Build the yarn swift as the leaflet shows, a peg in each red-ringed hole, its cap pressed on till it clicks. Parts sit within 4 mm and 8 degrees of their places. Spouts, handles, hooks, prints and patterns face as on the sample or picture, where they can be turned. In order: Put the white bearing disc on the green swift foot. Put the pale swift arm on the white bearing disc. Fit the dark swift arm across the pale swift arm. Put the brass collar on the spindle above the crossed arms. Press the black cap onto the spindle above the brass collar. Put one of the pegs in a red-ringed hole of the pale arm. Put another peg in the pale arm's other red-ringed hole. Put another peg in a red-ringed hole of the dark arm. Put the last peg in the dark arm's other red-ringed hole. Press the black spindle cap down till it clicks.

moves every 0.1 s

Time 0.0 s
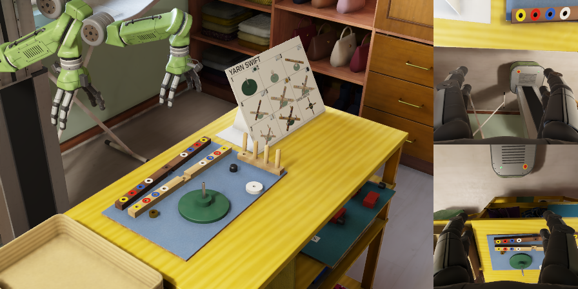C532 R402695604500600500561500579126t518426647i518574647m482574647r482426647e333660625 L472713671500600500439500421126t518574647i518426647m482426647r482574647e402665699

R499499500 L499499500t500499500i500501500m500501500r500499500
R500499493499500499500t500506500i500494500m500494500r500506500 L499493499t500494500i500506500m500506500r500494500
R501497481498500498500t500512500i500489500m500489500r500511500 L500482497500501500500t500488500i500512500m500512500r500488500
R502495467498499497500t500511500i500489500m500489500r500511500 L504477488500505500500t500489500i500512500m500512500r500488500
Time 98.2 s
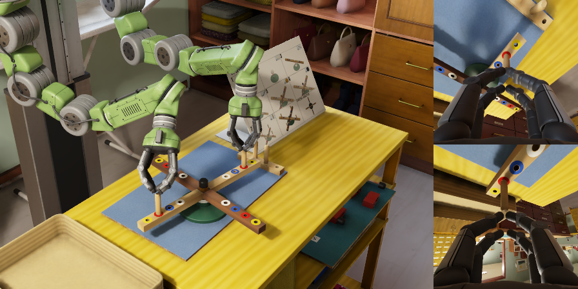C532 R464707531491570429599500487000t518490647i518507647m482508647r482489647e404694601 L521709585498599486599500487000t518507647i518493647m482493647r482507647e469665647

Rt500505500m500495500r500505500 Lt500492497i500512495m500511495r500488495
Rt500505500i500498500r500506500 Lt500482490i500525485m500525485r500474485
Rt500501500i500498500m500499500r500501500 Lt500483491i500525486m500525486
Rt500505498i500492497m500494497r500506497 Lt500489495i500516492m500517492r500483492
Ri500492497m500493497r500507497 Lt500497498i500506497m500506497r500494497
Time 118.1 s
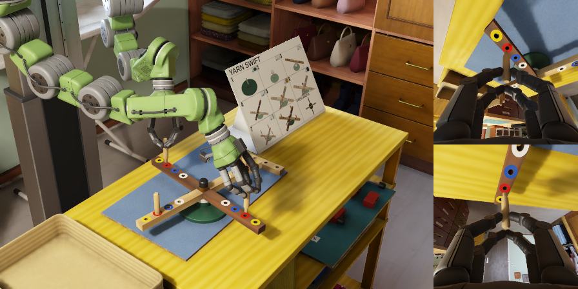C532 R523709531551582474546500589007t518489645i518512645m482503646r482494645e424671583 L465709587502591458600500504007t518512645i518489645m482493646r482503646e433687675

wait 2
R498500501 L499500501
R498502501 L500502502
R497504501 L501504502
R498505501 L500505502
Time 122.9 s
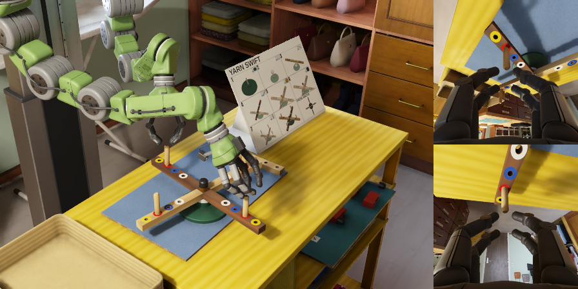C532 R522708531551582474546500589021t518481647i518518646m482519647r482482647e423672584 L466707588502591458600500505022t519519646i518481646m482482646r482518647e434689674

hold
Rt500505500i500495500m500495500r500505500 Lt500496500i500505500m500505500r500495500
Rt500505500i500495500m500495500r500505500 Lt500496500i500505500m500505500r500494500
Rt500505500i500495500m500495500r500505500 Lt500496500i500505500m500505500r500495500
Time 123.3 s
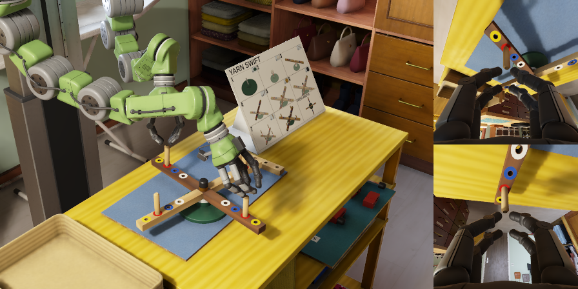C532 R522708531551582474546500589010t518487647i518513647m482513647r482487647e423672584 L466707588502591458600500504012t519514646i518486647m482487647r482513647e434688674

Rt500505500i500495500m500495500r500505500 Lt500496500i500505500m500505500r500494500
Rt500505500i500495500m500495500r500505500 Lt500496500i500505500m500505500r500494500
Rt500505500i500495500m500495500r500505500 Lt500496501i500505500m500505500r500495500
Rt500501499i500498499m500498499r500502499 Lt500496501i500505500m500505500
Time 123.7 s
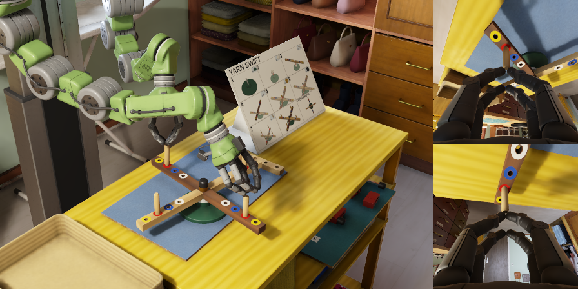C532 R522708531551582474546500589000t518493647i518508647m482508647r482493647e423672584 L466707588502591458600500504001t519509646i518492647m482492647r482507647e434688674

Rt500508496i500488494m500488494r500512494 Lt500495500
Rt500517491i500475486m500475486r500525486 Lt500493497i500510496m500511495r500488495
Rt500520490i500472484m500472484r500528484 Lt500483491i500524487m500525486r500475486
Rt500512494i500482491m500482491r500518491 Lt500490495i500516492m500516492r500484492
Rt500504498i500493497m500493497r500507497 Lt500497498i500506497m500506497r500494497
Rt500501499i500497499m500497499r500502499
Rt500501499m500498499 Lt500497498i500505497r500494497
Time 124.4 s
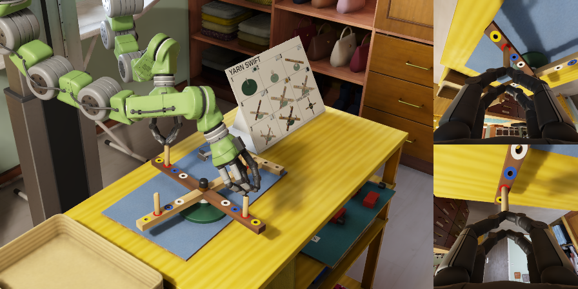C532 R522708531551582474546500589000t518494646i518506646m482506646r482494646e423672584 L466707588502591458600500504000t519507647i518495647m482494647r482506647e434688674

R499501501m500497498 L499502501t500497498i500505498m500506497r500494497
R499505501m500497498 L499505501
R499508501 L499508501r500495497
R499509501 L499508500i500505498m500505498
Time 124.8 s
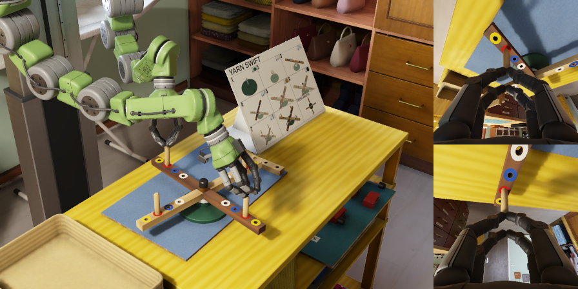C532 R522710531551582473546500589000t518493646i518507646m482507646r482494646e423673584 L465709588502591458600500504000t519507646i518494647m482494647r482506647e434690675

R499510501t500505498i500493497m500493497r500507497 L499509500t500494498i500509496m500509496r500489496
R499514501 L500512500
R500515500t501506498i500491497m500492497 L500515499t500494498r500488496
Ri500491496r500507497 L501517499m500510496
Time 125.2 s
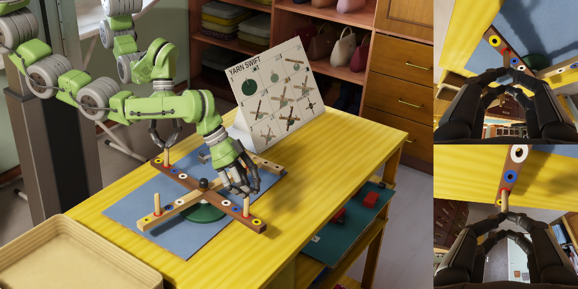C532 R522710532552581473546500589000t517494646i518508647m482506646r482494646e423673584 L465711588502590457600500504000t518507646i518494647m482494647r482505647e434691675

R500514499 L501516499
Rm500492497r500508497 Lm500510496
Rt500505498 L500501498t500493497i500511495m500513495r500489494
Rt500506498i500491497 Lt500494498i500511496m500511496r500488495
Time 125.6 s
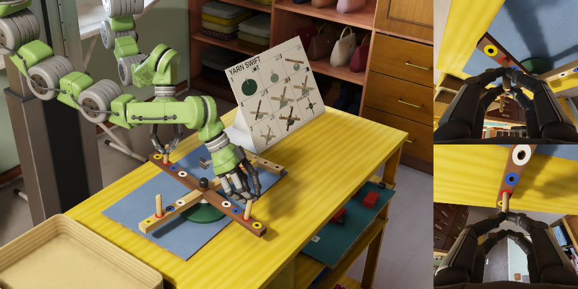C532 R523714532551582474546500589000t518495646i518507646m482506646r482494646e423674584 L466715588501591458600500505000t518505646i518494647m482494647r482505647e433692676

hold
Ri500490496m500491496r500509496 Lm500511495
Rt500507497i500489495m500489496r500510496
Rt500508496i500487494m500488495r500512495
Ri500488494m500489495r500511495 Lr500489495
Rt500502498i500494497m500495497r500505497 Lt500500499i500504497m500505497r500495497
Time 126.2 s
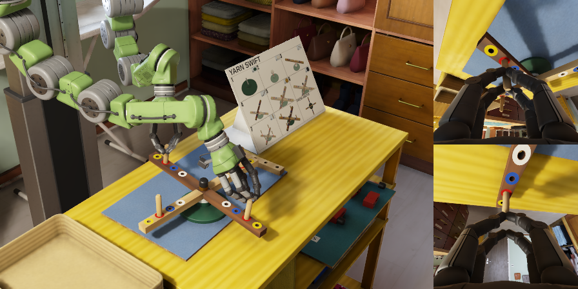C532 R523714532551582474546500589000t518495646i518506646m482506646r482494646e423674584 L465715588502591458600500504000t518506647i518494647m482494647r482505648e433692676

Rt500491500i500506499m500507499r500493499 Lt500509500i500493499m500493499r500508499
Rt500484500i500515500m500515500r500485500 Lt500515500i500485499m500485499r500516499
Rt500485501i500515501m500515501r500485501 Lt500514500i500485500r500516499
Ri500512501 L499500501i500489501r500511500
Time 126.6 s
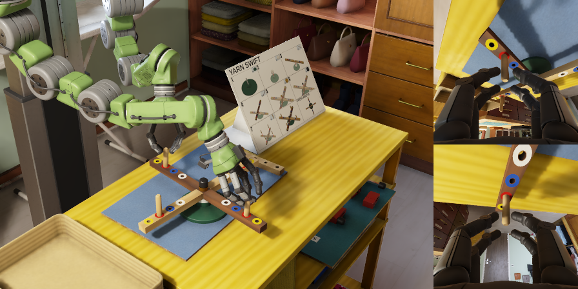C532 R523714531551582474546500589023t518480647i518519646m482519646r482481646e423674584 L466715588502591458600500504023t518520647i518481646m482481646r482519646e433692676

hold
Ri500502500
Lm500499500
R498499501
L499499501
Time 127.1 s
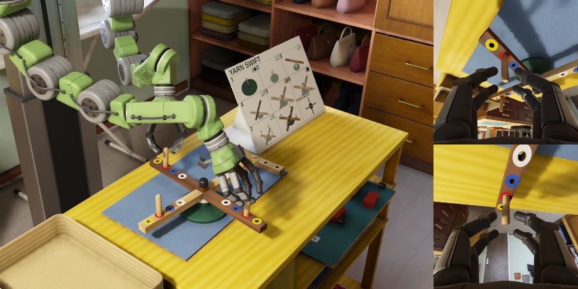C532 R522714532551582474546500589028t518478647i518522647m482521647r482478647e423674584 L466715588502591458600500504028t518522646i518478647m482478646r482521646e433692676

hold
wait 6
R500501500 L499501498
R502502499 L498503496
R503502499 L498503495
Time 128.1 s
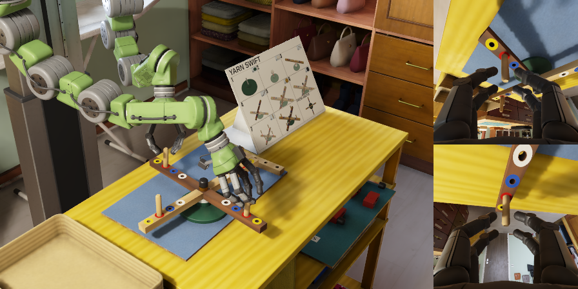C532 R523715531551582474546500589028t518478647i518522647m482521647r482478647e423674584 L465715587502591458600500504028t518522646i518478647m482478646r482521646e433692675

R503502500 L499503495
R501502500 L499502497
R500500500
L499499500
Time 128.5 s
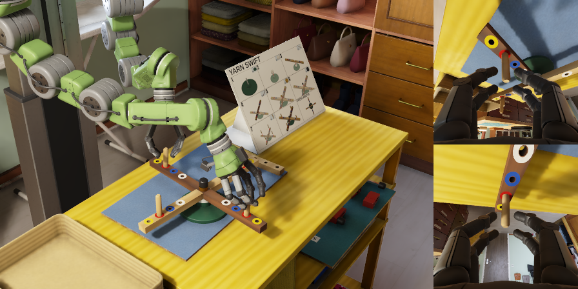C532 R524716531551582474546500589028t518478647i518522647m482521647r482478647e424673584 L465716585502591458600500504028t518522646i518478647m482478646r482521646e433693674

R499499501
L499500500
hold
Rt500504500i500497500m500497500r500503500 Lt500498500i500503500m500502500r500498500
Rt500506500i500495500m500495500r500505500 Lt500496500i500505500m500504500r500495500
Rt500506500i500495500m500495500r500505500 Lt500496500i500505500m500504500
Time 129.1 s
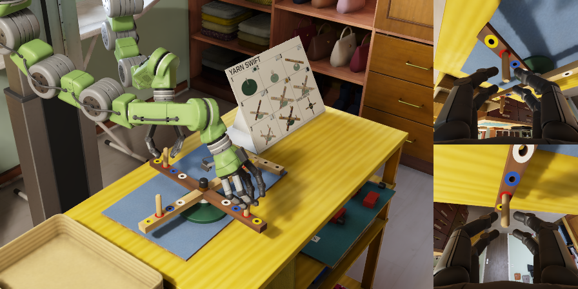C532 R524716531551582474546500589023t518481647i518520647m482519647r482481647e424672584 L465717585502591458600500504024t518520646i518480647m482480646r482520646e433693674

Rt500506500i500495500m500495500r500505500 Lt500496500i500505500m500504500r500495500
Rt500506500i500495500m500495500r500505500 Lt500496500i500505500m500504500r500495500
Rt500506500i500495500m500495500r500505500 Lt500496500i500506500m500504500r500495500
Rt500501500i500495500m500495500r500505500 Lt500496500i500506500m500504500r500495500
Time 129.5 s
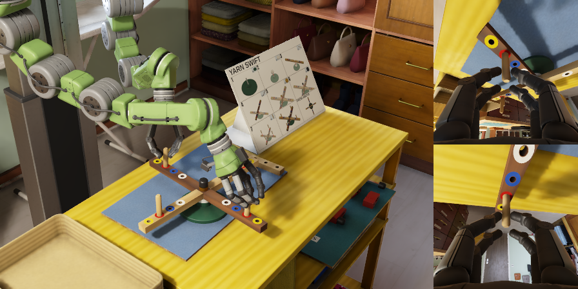C532 R524716531551582474546500589012t518487647i518515647m482514647r482486647e424673584 L465716585502591458600500504014t518515646i518486647m482484646r482514646e433693674

Rt500500499i500500499m500495500r500505500 L499499501t500496500i500500499m500504500r500495500
Ri500500499m500495500r500505500 Lt500501500i500500499m500504500r500495500
Rm500495500r500505500 Lt500501500m500505500r500495500
Rm500495500r500506500 Lm500505500r500495500
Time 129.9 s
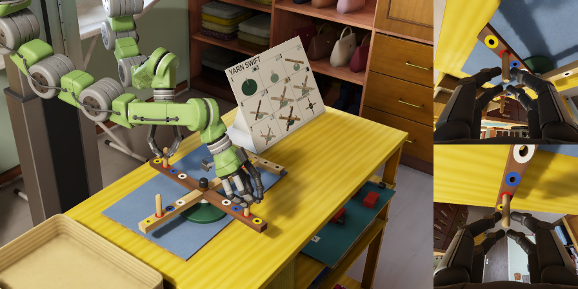C532 R524716531551582474546500589013t518487647i518516647m482508647r482492647e424672584 L465716585502591458600500505014t518515647i518485647m482489646r482508647e433693674

Rt500511496i500485494m500486493r500514493 Lm500505500r500496500
Rt500521490i500471485m500474483r500526483 Lm500505500
Rt500527484i500462476m500465473r500535473 Lt500494498i500508497m500507497r500493497
Ri500463477m500466475r500534475 Lt500484493i500523489m500521488r500478487
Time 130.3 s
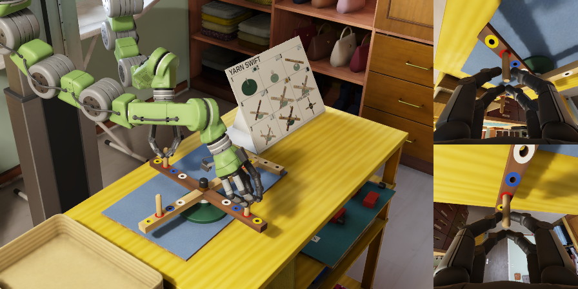C532 R524716531551582474546500589008t518489646i518514646m482505645r482495645e424673584 L465716585502591458600500505013t518515647i518486647m482493647r482506647e433693674

Rt500526485i500462477 Lt500475486i500535479m500532477r500466476
Lt500473485i500537477m500535475r500464473
hold
hold
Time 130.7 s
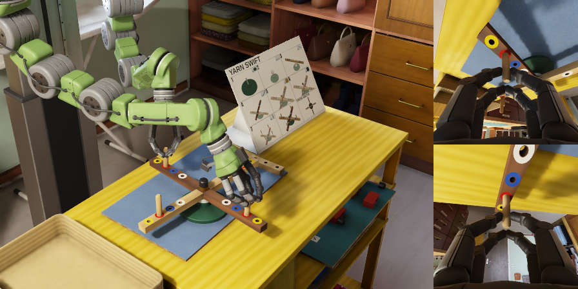C532 R524716531551582474546500589008t518490646i518514646m482505645r482495645e424673584 L465716585502591458600500504008t519512646i518488646m482495645r482504645e433693674

Rt500520490i500469484m500473483r500527483
Rt500514494i500478490m500481490r500519490
Rt500511495i500481492m500485492r500515492
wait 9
R498500501 L499500501
R498501502 L498501501
R498501502 L497501502
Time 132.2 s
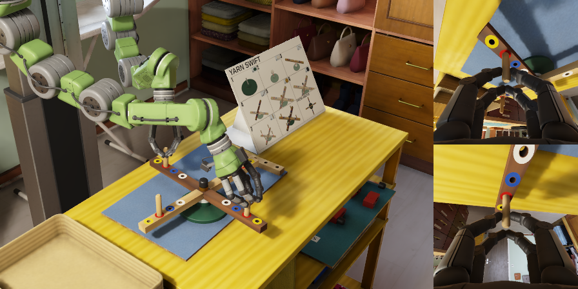C532 R524716531551582474546500589009t518489646i518514646m482505646r482495646e424673584 L465717585502591458600500504008t519512646i518488646m482495645r482504645e433693675

R497502503 L497501502
Rt500515493i500477490m500480489r500520489 L498502502
R498502502t500518491i500474487m500477486r500523486
R498502502t500521489i500470484m500473483r500527483 L498501501
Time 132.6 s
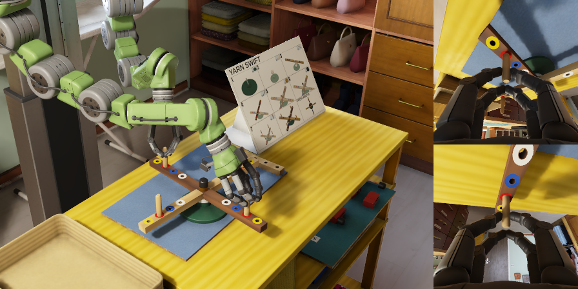C532 R524716531551582473546500589009t518489646i518513646m482505645r482495645e424674584 L465717586502591458600500504008t518512646i518488646m482495645r482504645e433693675

Rt500523487i500467481m500470480r500530480
Rt501525485i500464478m500467477r500533477
Rt501526485i500463477m500466476r500534476
hold
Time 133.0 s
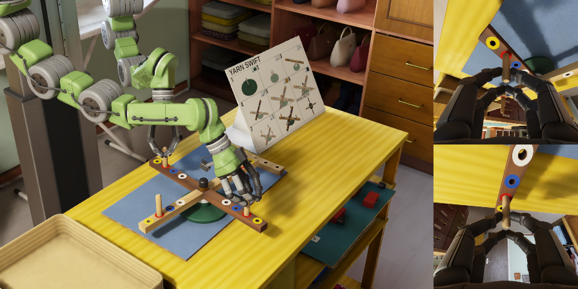C532 R524716532551582473546500589008t518490646i518513646m482505645r482495645e424674584 L464717585502591458600500504008t518512646i518488646m482495645r482504645e433693675

hold
R498501501t500514494i500479491m500481490r500519490 Lt500487494i500520491m500519490r500480489
R498500501t499500500i500499500m500499500r500501500 L499500501t501500500i500501500m500501500r500499500
Rt500499500i500501500m500501500r500499500 Lt500501500i500499500m500499500r500501500
R499500501t500499500i500501500m500501500r500499500 L499499501t500501500i500499500m500499500r500501500
R499499501t501499499i500501499m500501499r500499499 Lt500501499i500499499m500499499r500501499
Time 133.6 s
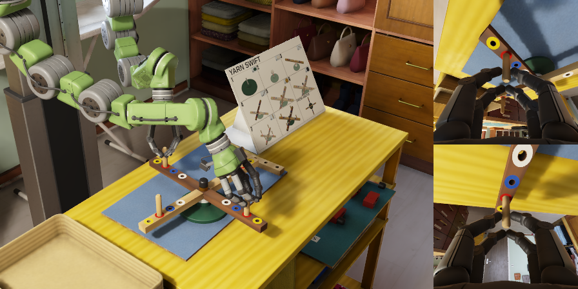C532 R524716532551582474546500589012t518487646i518515646m482507646r482493646e423674584 L464717586502591458600500504013t518515646i518486646m482492646r482506646e433693675

R499497501t500498499i500502499m500502499r500498499 L499498501t500502499i500498499m500498499r500502499
R498489500t500491500i500509500m500512500r500488500 L499490500t500507500i500493500m500490500r500511500
R495478498t500485501i500514501m500518501r500482501 L501480498501501500500t500508501m500489501r500512501
R486470492500501500500t500482501i500518501m500522501r500478501 L509475490504501500500t500504501i500496501r500511501
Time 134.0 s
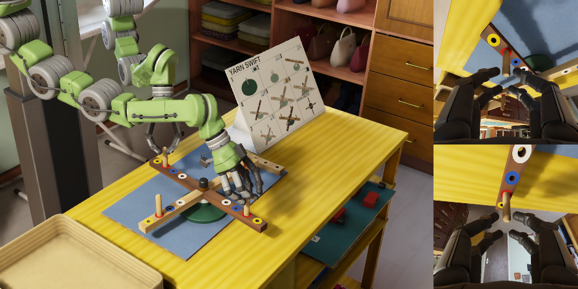C532 R523712531551582474546500589028t518479646i518522646m482516646r482484646e423673584 L465713585501591458600500504024t518521646i518481646m482485646r482514646e434691673

R476467485t500488500i500512500m500517501r500484501 L518477481508500500500t500500501m500495501
R469471479500502500500i500505500r500490500 L525489473511500500500t500498500
R464476475t500499500 L530503467513500500500
R462478474500502501500 L532511466514500500500m500499500
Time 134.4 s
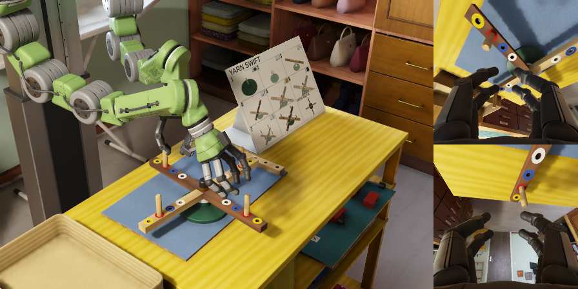C532 R511700523551582472548500588051t518467646i518533647m482532647r482468647e418674580 L475708575500596473600501503025t518521646i518480647m482481647r482520647e443679655

R462477474 L532511466514499500500
R464477476500502500500 L530511468513499499500
R466479479 L528510471511500499500
R471483483500501501500 L523508477509500499500
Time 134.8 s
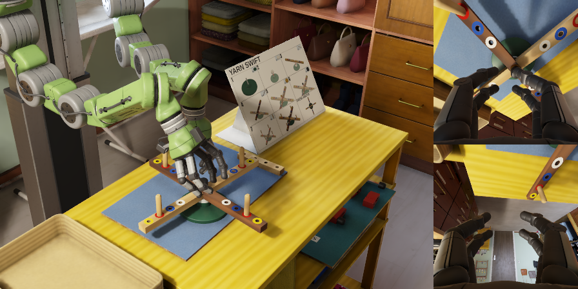C532 R496691513550582471550500587050t518467647i518533647m482533647r482467646e411673575 L488714561499600494600501504025t518520646i518480647m482480647r482520647e454666634

R478487487500501501500 L517505483506500499500
R488492494 L509503491503500499500
hold
hold
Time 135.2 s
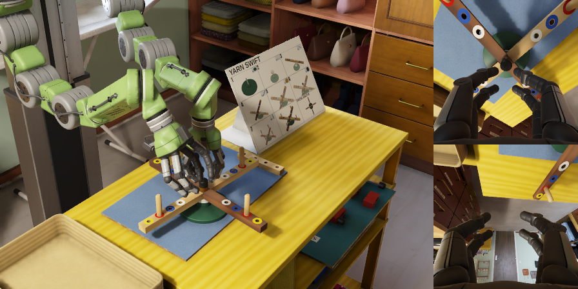C532 R490688509549582471551500586050t518467647i518533647m482533647r482467646e409672573 L493715556500600501600500504025t518520646i518480647m482480647r482520647e458659625

hold
L499500502
hold
hold
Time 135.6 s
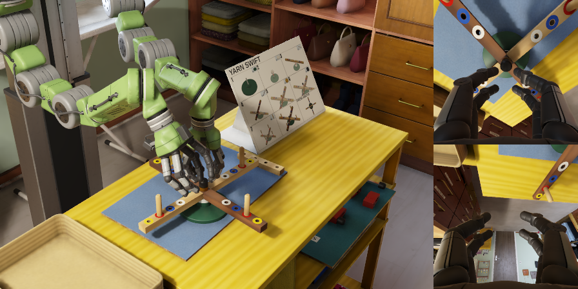C532 R490687509549582471551500586050t518467647i518533647m482533647r482467646e409672573 L493715557500600500600500504025t518520646i518480647m482480647r482520647e458659626

R499499501
hold
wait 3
R500499501 L500499502
L500499503
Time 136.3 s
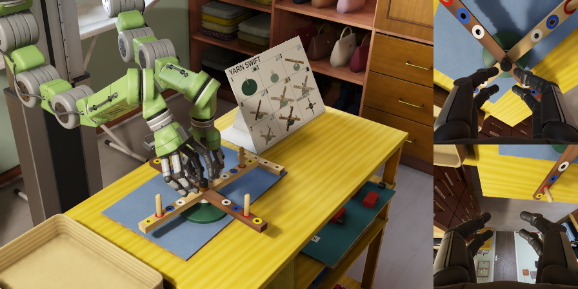C532 R490688509549582471551500586050t518467647i518533647m482533647r482467646e409672573 L493715557500600500600500504025t518520646i518480647m482480647r482520647e458659626

R500499502
hold
hold
hold
Lt500496500i500505500m500505500r500495500
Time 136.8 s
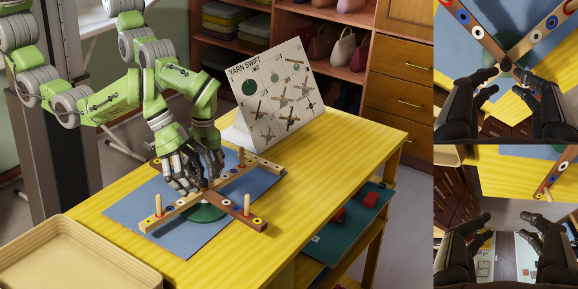C532 R490687509549582471551500586050t518467647i518533647m482533647r482467646e409672573 L493715557500600500600500504024t518520646i518480647m482480647r482520647e458660626

hold
Lt500496500i500505500m500505500r500495500
Lt500496500i500505500m500505500r500495500
Lt500496500i500505500m500505500r500495500
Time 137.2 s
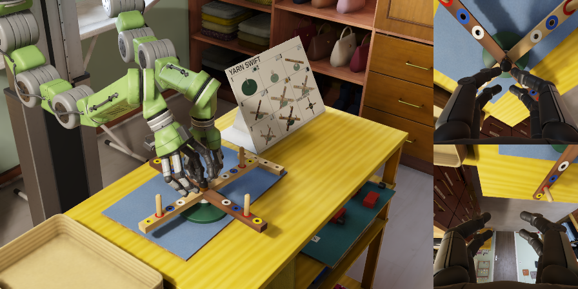C532 R490688509549582471551500586050t518467647i518533647m482533647r482467646e409672573 L493715557500600500600500504013t518515646i518486647m482486647r482514647e458660626

Lt500496500i500505500m500505500r500495500
Lt500496500i500505500m500505500r500495500
Lt500496500i500505500m500505500r500495500
Lt500496500i500505500m500505500r500494500
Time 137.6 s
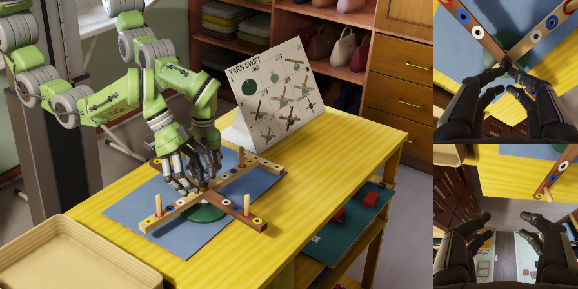C532 R490688509549582471551500586050t518467647i518533647m482533647r482467646e409672573 L493715557500600500600500504002t518510646i518492647m482492647r482508647e458660626

Lt500496501i500505500m500505500
Lt500496501
Lt500498499i500504498m500504498r500495498
Lt500489495i500517492m500517492r500483492
Lt500493496i500511495m500511495r500489495
Lt500496498i500506497m500507497r500493497
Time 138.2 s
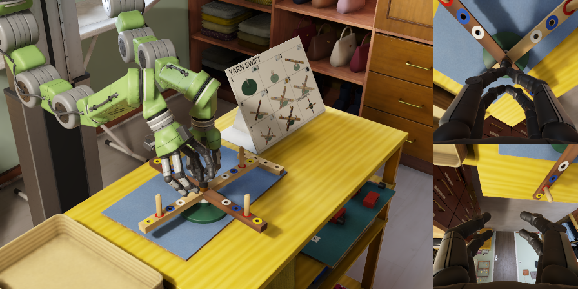C532 R490688509549582471551500586050t518467647i518533647m482533647r482467646e409672573 L493715557500600500600500504000t518507647i518495647m482494647r482506647e458660626

hold
L499501501m500506497r500494497
L499505501t500496498i500506498
L499509502
L500510502t500497498i500505498r500494497
